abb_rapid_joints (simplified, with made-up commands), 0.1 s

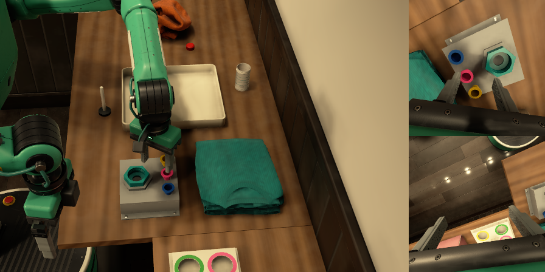R joints -6 122 17 107 123 -89 24, 464 -455 266, 0 0 -100, 0 100 0, 110. L joints 104 -4 -100 72 -73 84 -38, 583 -149 108, 0 0 -100, -93 37 0, 57. Torso joints 597. Base. Camera 758 -985 1077, -5 69 -72, 99 11 3
T_ROB_R: MoveAbsJ [-6.5,122.2,17.4,106.9,123.2,-89.0,23.5], v10, fine, tool0;
T_ROB_R: g_MoveTo 110.0;
T_ROB_L: MoveAbsJ [104.3,-4.1,-100.5,71.6,-72.8,83.7,-38.1], v10, fine, tool0;
T_ROB_L: g_MoveTo 56.5;
Set_torso [597.0];
Set_base [0.0,0.0,0.0];

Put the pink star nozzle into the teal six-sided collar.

T_ROB_R: MoveAbsJ [-6.4,122.2,17.4,106.9,123.2,-89.1,23.5], v10, fine, tool0;
T_ROB_L: MoveAbsJ [103.1,-4.4,-100.8,67.9,-73.5,84.1,-42.9], v200, fine, tool0;
T_ROB_L: g_MoveTo 46.1;
Set_base [0.0,-0.1,0.0];
